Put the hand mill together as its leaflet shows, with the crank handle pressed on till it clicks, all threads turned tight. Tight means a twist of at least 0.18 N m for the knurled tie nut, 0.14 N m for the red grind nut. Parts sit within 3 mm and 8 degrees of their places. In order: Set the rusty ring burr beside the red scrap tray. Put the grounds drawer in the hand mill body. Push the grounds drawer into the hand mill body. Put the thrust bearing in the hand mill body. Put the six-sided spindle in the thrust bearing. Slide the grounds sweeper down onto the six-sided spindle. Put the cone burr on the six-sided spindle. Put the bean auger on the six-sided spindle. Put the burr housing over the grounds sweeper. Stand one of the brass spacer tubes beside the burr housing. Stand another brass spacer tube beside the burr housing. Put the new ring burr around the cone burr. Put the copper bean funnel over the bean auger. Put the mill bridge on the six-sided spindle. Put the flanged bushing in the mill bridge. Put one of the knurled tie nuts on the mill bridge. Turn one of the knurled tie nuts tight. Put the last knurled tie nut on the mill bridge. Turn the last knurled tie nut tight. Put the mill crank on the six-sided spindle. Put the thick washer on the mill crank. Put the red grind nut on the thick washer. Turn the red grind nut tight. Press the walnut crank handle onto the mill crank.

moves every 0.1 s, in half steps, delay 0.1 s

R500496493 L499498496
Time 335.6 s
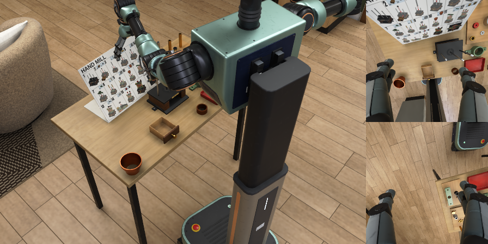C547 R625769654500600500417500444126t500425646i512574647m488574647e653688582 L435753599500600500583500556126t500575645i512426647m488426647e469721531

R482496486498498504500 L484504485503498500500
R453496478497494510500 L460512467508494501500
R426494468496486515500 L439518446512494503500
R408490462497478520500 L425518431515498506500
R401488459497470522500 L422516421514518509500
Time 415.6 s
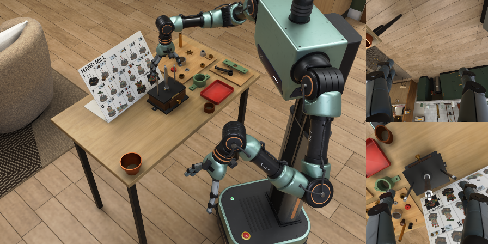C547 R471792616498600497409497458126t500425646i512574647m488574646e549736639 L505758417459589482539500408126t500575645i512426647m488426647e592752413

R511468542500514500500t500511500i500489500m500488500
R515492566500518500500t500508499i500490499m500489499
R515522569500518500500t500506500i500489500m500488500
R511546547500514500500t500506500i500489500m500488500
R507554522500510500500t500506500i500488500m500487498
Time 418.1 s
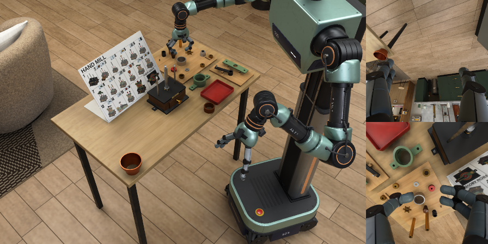C547 R489800661498600498406498467046t500468629i512531631m488531631e567730681 L535758450460589479545500411126t500575645i512426647m488426647e623751453

B456454514
B461458513
B466464511
B473471508
B479478506
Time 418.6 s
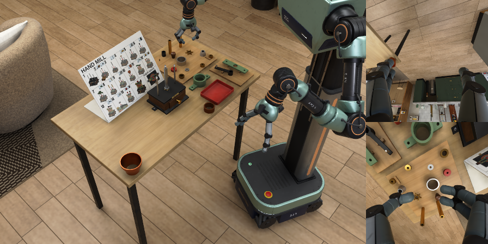C547 R499800684498600497407497462046t500468629i512531631m488531631e575730707 L555757476461589477550499413126t500575645i512426647m488426647e642752482

B486485505
hold
hold
hold
hold
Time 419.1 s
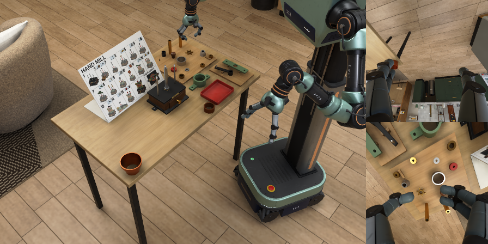C547 R502800691498600498408497461046t500468629i512531631m488531631e578730714 L561757483461589477551499414126t500575645i512426647m488426647e648751490

hold
hold
hold
hold
hold
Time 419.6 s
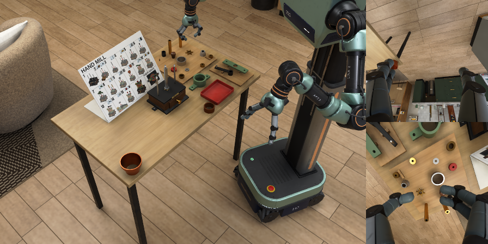C547 R501800690498600498408497461046t500468629i512531631m488531631e578730714 L560757483461589477551500414126t500575645i512426647m488426647e648752490

hold
R501516514500510500500
R500536533500522500500
R497550545502530499500
R494556552502536499500
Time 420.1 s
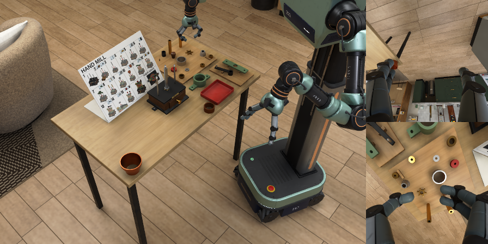C547 R501804693498600498405498468046t500468629i512531631m488531631e578731714 L560758482461589477551500414126t500575645i512426647m488426647e647752490

R494562555502538499500
R494562552503538500500
R498564547503538500500
R499562541503538500500
R499558536502534499500
